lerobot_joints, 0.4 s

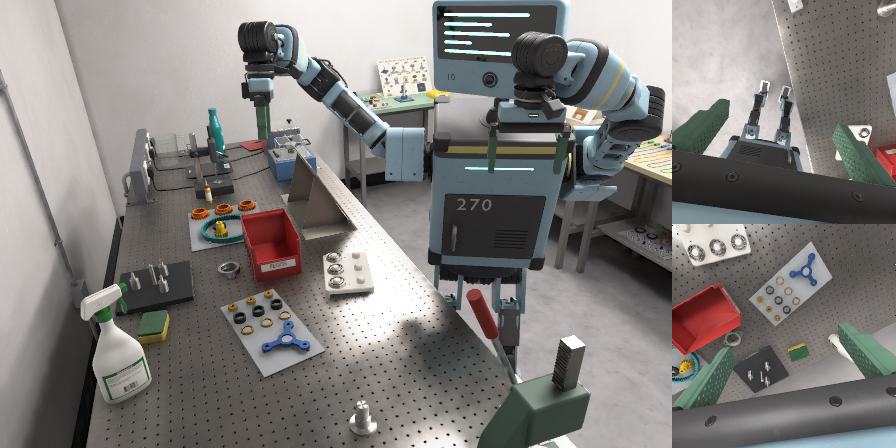R joints 30 133 0 77 -48 105 -114, 286 -566 503, 17 1 -98, 95 25 17, 110. L joints 141 2 -84 57 -61 115 -116, 432 2 478, 0 0 -100, 0 -100 0, 110. Torso joints 494. Base. Camera 1373 -177 833, -87 -18 -46, -18 98 -5
{"right_j1.pos": 30.1, "right_j2.pos": 133.0, "right_j3.pos": -0.5, "right_j4.pos": 77.3, "right_j5.pos": -48.4, "right_j6.pos": 105.0, "right_j7.pos": -114.1, "right_grip.pos": 100, "left_j1.pos": 140.8, "left_j2.pos": 2.0, "left_j3.pos": -83.5, "left_j4.pos": 56.5, "left_j5.pos": -60.5, "left_j6.pos": 115.2, "left_j7.pos": -116.4, "left_grip.pos": 100, "t1.pos": 493.6, "forward.pos": 0.0, "left.pos": 0.0, "turn_left.pos": 0.0}

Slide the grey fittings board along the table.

{"right_j1.pos": 40.7, "right_j2.pos": 129.2, "right_j3.pos": -19.3, "right_j4.pos": 76.7, "right_j5.pos": -53.7, "right_j6.pos": 98.2, "right_j7.pos": -87.7, "right_grip.pos": 100, "left_j1.pos": 140.8, "left_j2.pos": 2.0, "left_j3.pos": -83.5, "left_j4.pos": 56.5, "left_j5.pos": -60.5, "left_j6.pos": 115.2, "left_j7.pos": -116.4, "left_grip.pos": 100, "t1.pos": 493.6, "forward.pos": 0.1, "left.pos": 0.0, "turn_left.pos": 0.0}
